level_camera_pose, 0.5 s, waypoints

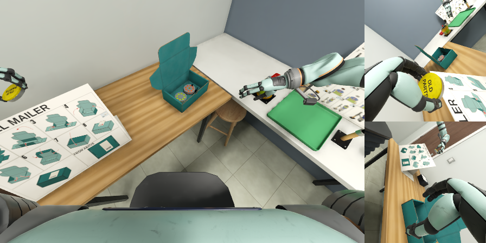R 261 359 318, -37 91 19, -93 -36 -8, 62, tips 13 2 104, 18 76 105, 3 77 105. L -463 246 234, 21 96 16, -78 26 -57, 47, tips 13 -10 104, 18 -70 105, 3 -70 105. Base. Head 0 53. Camera 581, 0 87 50, 100 0 0
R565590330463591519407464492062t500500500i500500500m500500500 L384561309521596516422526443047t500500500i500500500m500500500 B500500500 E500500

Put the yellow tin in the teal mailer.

L385561309521597515422526443033t502479497i499513499m500507499 B570365647
